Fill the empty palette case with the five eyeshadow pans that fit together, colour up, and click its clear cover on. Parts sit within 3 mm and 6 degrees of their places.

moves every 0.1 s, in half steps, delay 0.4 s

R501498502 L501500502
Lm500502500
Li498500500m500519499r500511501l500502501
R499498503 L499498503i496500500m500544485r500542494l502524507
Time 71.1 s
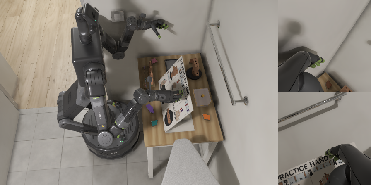C555 R531806471543552574588492454096t515488623i521606624m504606625r487607622l472604602e437827407 L522798586577550460455498411096t515512623i521394624m504394625r487393622l472396602e440845588

Li495500500m502556462r502564467l506554496
Lm502543456r503553448l507562468
Li498500500m502519467r502525453l504539454
Lr501504475l501513464
Lm500501493l500500483
Lm500500496r500500498
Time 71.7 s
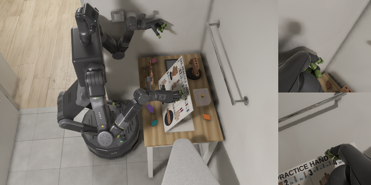C555 R531806471543552574588492454096t515488623i521606624m504606625r487607622l472604602e437827407 L522797586577550460455498411077t515512623i517395624m505446601r488448605l476435606e441845588

Lr500500498l501500496 B500498496
B501493486
B502485473
B504477459
B504470446
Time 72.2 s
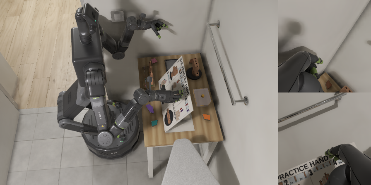C555 R531806471543552574588492454096t515488623i521606624m504606625r487607622l472604602e437827407 L522797586577550460455498411072t515512623i516395624m506456575r490460568l478461561e441845588

B504466436
B504461429
B505459426
B505458423
B504460425
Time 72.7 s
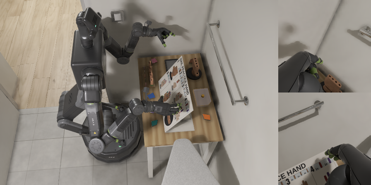C555 R527806445553552567581492442096t515488623i521606624m504606625r487607622l472604602e426827396 L533798560570550450443498418072t515512623i516395624m506456575r490460566l479461559e451845575

B504461427
B504464434
B504469443
B503475455
B503482466
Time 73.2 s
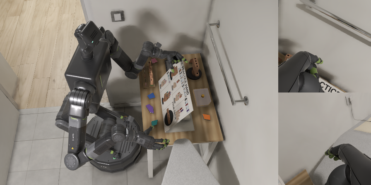C555 R507806394569552550563492422096t515488623i521606624m504606625r487607622l472604602e397827375 L544798503554551433423498436072t515512623i516395624m506456575r490460566l479461559e469845541

B502489480
hold
hold
hold
hold
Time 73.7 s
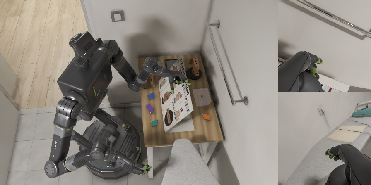C555 R486806366577552537548492413096t515488623i521606624m504606625r487607622l472604602e373827365 L542797466542551424413498451072t515512623i516395624m506456575r490460566l479461559e475845515

hold
hold
hold
hold
L512500524506498492500t500498500i500501500e510500539
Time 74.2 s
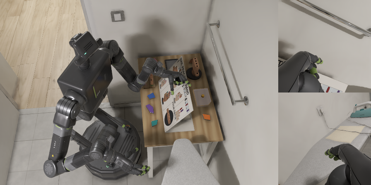C555 R486805366577552537548492412096t515488623i521606624m504606625r487607622l472604602e372827365 L542797466541550424413498451072t515512623i516395624m506456575r490460566l479461559e476845513

L523500545512496486500t500493502i499507502e516498577
L533500565519494479500t500488501i499511501e508500585
L539498576522492476500t500486500i500515499e492502568
L540498578526490477500t500489497i500512495
L536496573529488478500t500491492i500511488
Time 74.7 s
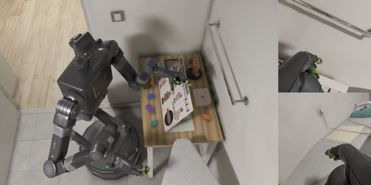C555 R486806365577552537548492412096t515488623i521606624m504606625r487607622l472604602e372827365 L544798468544551426413502450070t515511623i516396624m506456575r490460566l479461559e476845515

L535494571532484481500t500494492i500505492
L534492567532482483500i500504492
L534488567534482487500t500495492i500502495
L537490568535484491500t500496498i500503499m500500499e517476553
L541494575535488497500t500489498i501509499m500500497r500499498l500499498e522468562
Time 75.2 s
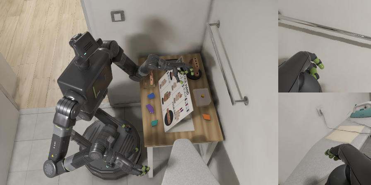C555 R486806366577552537548492412096t515488623i521606624m504606625r487607622l472604602e372827365 L553797487560556442421530447042t515493620i515417617m506456575r490460566l479461559e476844534

L546500584535492505500t499498499i500501500m500500499r500499500l501500500e521462567
L549510587533498517500t500494498i501505498m500500499r500500499l500500499e519456567
L548518585529502524500t501492497i501507497m500500497r500500497l500500498e517452566
L546528584526506528500t500503498i499497499m500500501r500500501l500500501
L543534583524510530500t500506498i499494500
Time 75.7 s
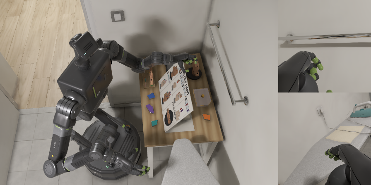C555 R486806366577552537548492412096t515488623i521606624m504606625r487607622l472604602e372827365 L564796506570565469430552450029t515484613i516424612m506456573r490460565l479461558e480839547

L542540585520512531500r500500502l500500502
L538544586519512532500r500500501
L534554588518514530500
L532560588517516528500
L528564588517518526500
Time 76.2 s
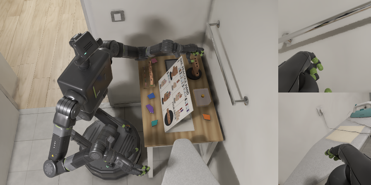C555 R486806366577552537548492412096t515488623i521606624m504606625r487607622l472604602e372827365 L575803529552584485417545467031t515485610i515421611m506456574r490460566l479461559e484828564

L523566585516518524500
L517568579515518520500
L514570575514516519500
L510572570513516515500
L508570565511516513500
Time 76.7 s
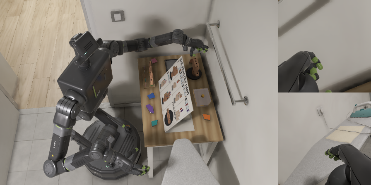C555 R486805366577552537548492412096t515488623i521606624m504606625r487607622l472604602e372827365 L582819552527596494404525485034t515487609i515420611m506456574r490460566l478461559e483818576

L504572558510518512500
L501574556512518511500
L497580556513518508500
L496582554511516509500
L495588550511516507500
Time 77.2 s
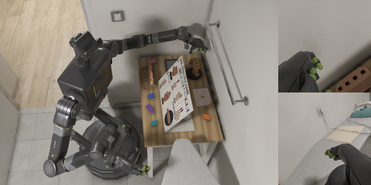C555 R486805366577552537548492412096t515488623i521606624m504606625r487607622l472604602e372827365 L585838571511599501401511502034t515487609i515420611m506456574r490460566l478461559e481813581

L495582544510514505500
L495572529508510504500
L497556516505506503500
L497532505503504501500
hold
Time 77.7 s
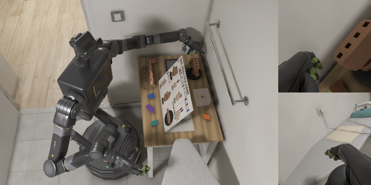C555 R486805366577552537548492412096t515488623i521606624m504606625r487607622l472604602e372827365 L584859585504599510402502518034t515487609i515420611m506456574r490460566l478461559e481814580

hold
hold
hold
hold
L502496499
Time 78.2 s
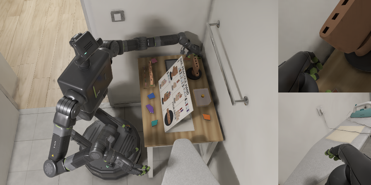C555 R486805366577552537548492412096t515488623i521606624m504606625r487607622l472604602e372827365 L583870589503599512403500523034t515487609i515420611m506456574r490460566l478461559e483816577

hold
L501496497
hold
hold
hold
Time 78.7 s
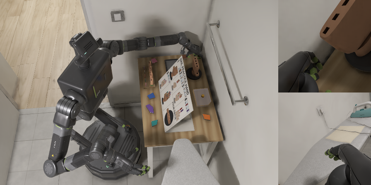C555 R486805366577552537548492412096t515488623i521606624m504606625r487607622l472604602e372827365 L583869589503599512403500523034t515487609i515420611m506456574r490460566l478461559e483816577

L502492493505506488500
L505484488511512475500
L505480490513514469500
L505480496512512467500
L503484503512510467500
L498486507515506468500
L488490510520500471500
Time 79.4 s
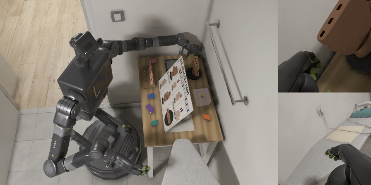C555 R486805366577552537548492412096t515488623i521606624m504606625r487607622l472604602e372827365 L584867587514598517404509528034t515487609i515420611m506456574r490460566l478461559e480817579

L478492509524494476500
L464490505523488493500
L455486504522482510500
L455488504516482524500
L461498508508486531500
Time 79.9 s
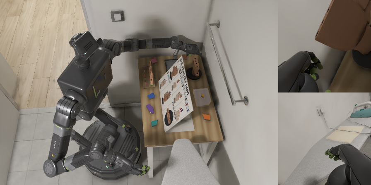C555 R486805366577552537548492412096t515488623i521606624m504606625r487607622l472604602e372827365 L584864589541587529412530536034t515487609i515420611m506456574r490460566l478461559e468822582

L462516525500494534500
L461532542495500531500
L468534544493502523500
L478526536494502514500
L489514518496502508500
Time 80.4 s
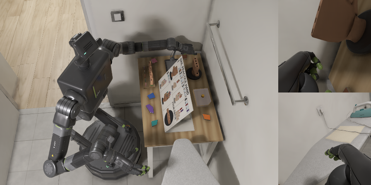C555 R486805366577552537548492412096t515488623i521606624m504606625r487607622l472604602e372827365 L573862592525586544405513528034t515487609i515420611m506456574r490460566l478461559e461828580

L496504506
hold
hold
hold
L499516498
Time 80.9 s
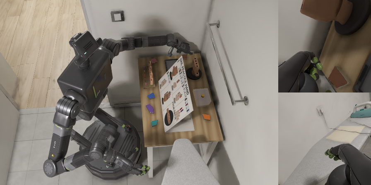C555 R486805366577552537548492412096t515488623i521606624m504606625r487607622l472604602e372827365 L566869601512591540404500529034t515487609i515420611m506456574r490460566l478461559e461822585

L497532497
L497536497
L499526498
L501518497
L499512498
L499506498
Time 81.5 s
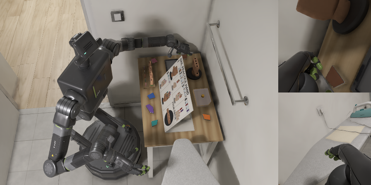C555 R486805366577552537548492412096t515488623i521606624m504606625r487607622l472604602e372827365 L566872601512591540404500529034t515487609i515420611m506456574r490460566l478461559e461823584

hold
hold
hold
L501500497t501495497i501504497
L501502497
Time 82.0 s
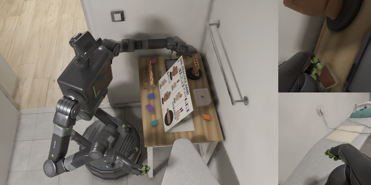C555 R486805366577552537548492412096t515488623i521606624m504606625r487607622l472604602e372827365 L566877601512591540404500529034t515487609i515420611m506456574r490460566l478461559e461825583

L501502497i501504497
Lt500496499i500503499
Lt500498499
Lt500495499i501505499m500500498r500500498l501500498
Lt501492498i501508497m500500497r500500497
Lt501491498i501509497l501500497
Lm500500497r500500497
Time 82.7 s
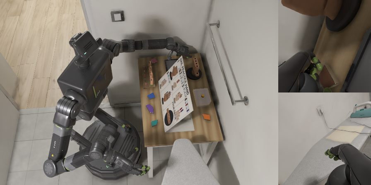C555 R486805366577552537548492412096t515488623i521606624m504606625r487607622l472604602e372827365 L566878600512591540404500529027t516482607i516424608m506456574r490460566l478461559e461825582

Lm500500497r500500497l501500498
Lm500500497r500500497l501500498
L501500497m500500497r500500497l500500498
L505496496500498500500m500500497r500500497l500500498
L512494490500492500500
L519492481500482500500m501500497r500499497l500499498
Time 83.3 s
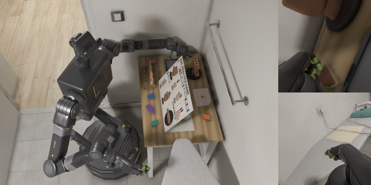C555 R486805366577552537548492412096t515488623i521606624m504606625r487607622l472604602e372827365 L566877600513591540404500529025t516481606i516425607m506456570r490460562l479461556e461825582

L526494475503474501500
L531494471503468501500
L531498471500468500500t501491498i501508498m500499498r499499499l500499499
L529500472499470498500
L522502478502478499500
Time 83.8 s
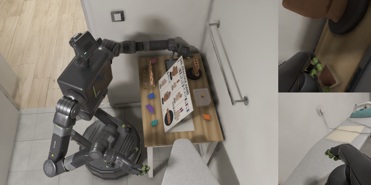C555 R486805366577552537548492412096t515488623i521606624m504606625r487607622l472604602e372827365 L568877598509591541402500521024t516480606i516426607m506456565r490460558l479460553e463826580

L514504485502486499500t500492498i501509497r500498499l500499499
L506504494
hold
hold
hold
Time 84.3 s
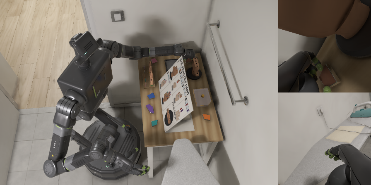C555 R486805366577552537548492412096t515488623i521606624m504606625r487607622l472604602e372827365 L575877592499591542400500497025t517480606i516425608m507455563r490459557l478459552e473831569

Lt500496499i500504499
Lt500499500i500500501
Lt499501500i500499500
Lt499502500i500498500
Lt498503501i499497500
Lt500504502i500497501
Lt500504503i499496503
hold
Lm500501505r500502504l500502504
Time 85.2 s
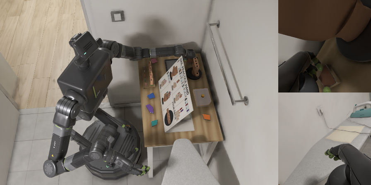C555 R486805366577552537548492412096t515488623i521606624m504606625r487607622l472604602e372827365 L575877591499591542400501495026t516481607i516425607m507455563r490457556l478458551e474832568

Lt500501500m500502507r500501504l500501503
Lt500501500m500502508r500502507l501502506
Lm500500506
L500498500496500499500m500500505r500500504l500500503
L502496499487502500500r500500502l500500502
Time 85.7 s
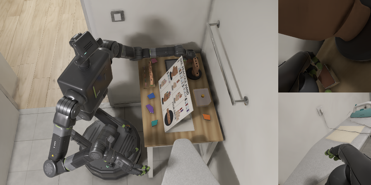C555 R486805366577552537548492412096t515488623i521606624m504606625r487607622l472604602e372827365 L575878591498591542400500495033t515486610i515420610m507455563r490457556l478458551e474832568

L501496502477502499500r500500502l500500502
L501496504468502500500
L499498504466500498500r500500502
L501496502470500499500l501501501
L500498500479500498500
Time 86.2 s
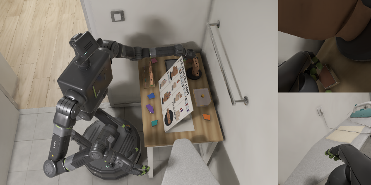C555 R486805366577552537548492412096t515488623i521606624m504606625r487607622l472604602e372827365 L575878591499592539400500496033t515486610i515420610m507457573r490459564l478460557e474831568

L500498500489500499500
hold
hold
hold
hold
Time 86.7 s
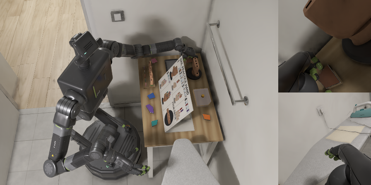C555 R486805366577552537548492412096t515488623i521606624m504606625r487607622l472604602e372827365 L575878591500599514400500496033t515486610i515420610m507457574r490459566l479461560e475829571

L499500498
hold
L499500498
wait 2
L499498496t501496497i501505497
L498498494
Lt501496497i501505498
Lt500497499i500504500
L501498497t500495499i500505500
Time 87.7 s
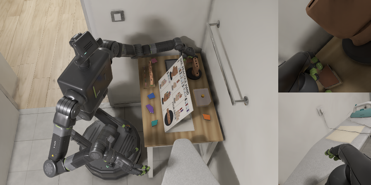C555 R486805366577552537548492412096t515488623i521606624m504606625r487607622l472604602e372827365 L575878591500599513400500496033t515486610i515420610m507457574r490459566l479461560e475829571

Lt500495500i500500499
Lt500497500i500502499r500500499l500500499
Li501504498m500500498r500500497l500500498
Lm500500497
Lt501497499r500500497l500500498
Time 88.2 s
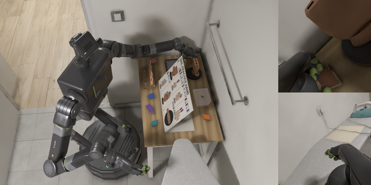C555 R486805366577552537548492412096t515488623i521606624m504606625r487607622l472604602e372827365 L575878591500599513400500496025t516481606i516426608m507457574r490459566l479461560e475829571

Lt501496499i501505500m500500497r500500497l500499498
L497488499500498500500t501495499m500500497l501499498
L496464499499494498500t501494499i501506499m500500497r500500497l501499498
L492442501502486493500
L486430502504478486500t501492498i501508497m500500497r500499498l500500498e471516501
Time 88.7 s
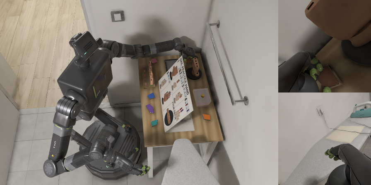C555 R486805366577552537548492412096t515488623i521606624m504606625r487607622l472604602e372827365 L575878591500599513400500496024t516481607i517426607m507457571r490459563l479461557e475829571

L477432501504472480500
L473436502503470476500t500491497i501509497m500500497r500499498l500500498
L471442501502472474500
L468448500504476472500m500499498r499499497l500499498
L464452499503478470500
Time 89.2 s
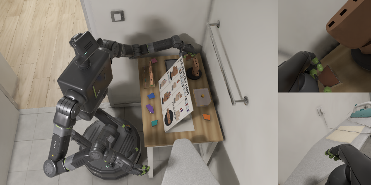C555 R486805366577552537548492412096t515488623i521606624m504606625r487607622l472604602e372827365 L573866591505599515401507485024t517481607i517426608m507457567r490459560l479460554e471830572

L460454498502480466500
L453454498498482467500m500499499r500499499l500499499
L446454494492484469500
L445456492485482480500
L451466491477480495500
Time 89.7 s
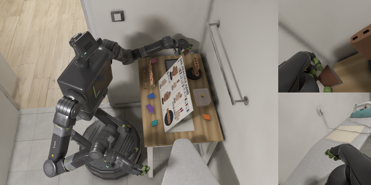C555 R486805366577552537548492412096t515488623i521606624m504606625r487607622l472604602e372827365 L565852592527594520413532464024t517480607i516426608m507456564r490458557l478459552e459839567

L466478492474480510500
L476490491473480519500
L486498494476480524500
L488504495479480526500
L491510497481478525500
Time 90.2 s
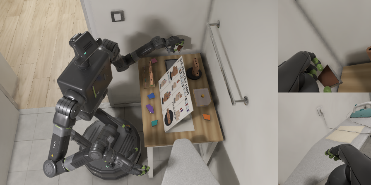C555 R486805366577552537548492412096t515488623i521606624m504606625r487607622l472604602e372827365 L552842590540591514427541445025t517480607i516426608m507455563r490457556l478458551e447846559

L491516497483474524500
L493520498487472525500
L495526497491472524500
L495532497495468523500
L494538496496466520500
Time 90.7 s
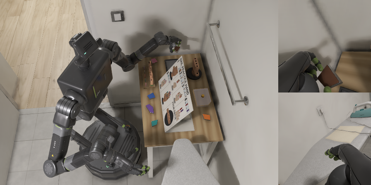C555 R486805366577552537548492412096t515488623i521606624m504606625r487607622l472604602e372827365 L547843589519598501434514426025t517480607i516426608m507455563r490457556l478458551e458845558

L496544493500466519500
L497550490504466518500e519500486
L498558488507466517500
L499566490511468513500
L499566490510474512500
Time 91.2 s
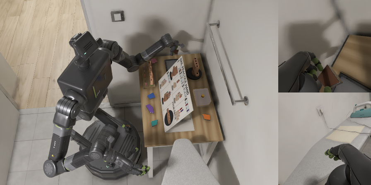C555 R486805366577552537548492412096t515488623i521606624m504606625r487607622l472604602e372827365 L545851588500600497456497410025t517480607i516426608m507455563r490457556l478458551e467843555

L499560492506482506500
L501542496503490503500
hold
hold
hold
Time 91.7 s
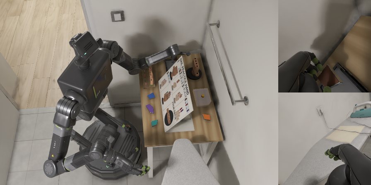C555 R486805366577552537548492412096t515488623i521606624m504606625r487607622l472604602e372827365 L544867586488599502482500402025t517480607i516426608m507455563r490457556l478458551e471844549

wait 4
L503498501
hold
hold
hold
L498500501504502507500
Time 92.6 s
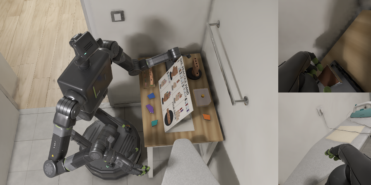C555 R486805366577552537548492412096t515488623i521606624m504606625r487607622l472604602e372827365 L544871585487599502485500401025t517480607i516426608m507455563r490457556l478458551e471844547

L497502503507502515500
L499504503
L501508502
L500512500
L499514498
L499516498
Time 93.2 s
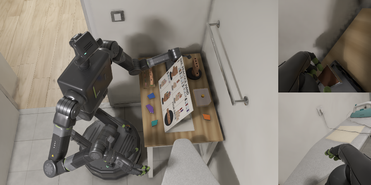C555 R486805366577552537548492412096t515488623i521606624m504606625r487607622l472604602e372827365 L543872586483598505484502401025t517480607i516426608m507455563r490457556l478458551e472843548

L500514500
L502508499
L503502501
L505500503
L506500506
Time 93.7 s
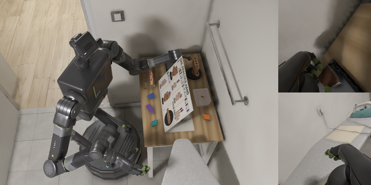C555 R486805366577552537548492412096t515488623i521606624m504606625r487607622l472604602e372827365 L543875586481598505484502401025t517480607i516426608m507455563r490457556l478458551e472844548

L507500508
L507500508
hold
hold
hold
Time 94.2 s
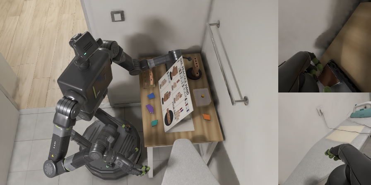C555 R486805366577552537548492412096t515488623i521606624m504606625r487607622l472604602e372827365 L544876587481598505484502401025t517480607i516426608m507455563r490457556l478458551e472843548

Lt500493498i501508497
Lt500498499i500503499
L501500502501500502500t500501500i500499500
Lt499501500i500498500
Lt499502500i500497500
Lt499503501i499497500
Lt500504503i500496500
L502500499i499496501m500500501r500500501l500500501
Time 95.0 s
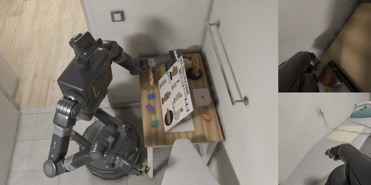C555 R486805366577552537548492412096t515488623i521606624m504606625r487607622l472604602e372827365 L545876588480598505484502401025t517481607i516426608m507455563r490457556l478458551e473843548

Lt500501501i499498501m500501505r500503503l501502503
Lt500500499i500499501m500502507r500502506l501502505
Lm500502508r500500505l500501503
Lm500500506r500500503l500500502
Lr500500502l500500502
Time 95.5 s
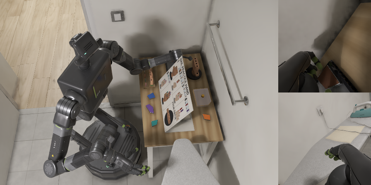C555 R486805366577552537548492412096t515488623i521606624m504606625r487607622l472604602e372827365 L545876588480598505484502401032t516485609i516421609m507455563r490457557l478458552e473843548

Lm500499502r500500502
Lr500500502
Lr500500502l500500502
hold
Lr500500502
L496486501501502497500r500501501l501500501
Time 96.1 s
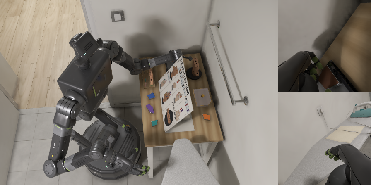C555 R486805366577552537548492412096t515488623i521606624m504606625r487607622l472604602e372827365 L545876588480598505484502401032t516485608i516420609m507456573r490459563l478460557e473843548

L490466503501506496500r500501501
L480448504501512489500
L469440508501520483500
L459442511504526480500l500501500e425516528
L457448510508528479500e417514529
L461456504512526477500
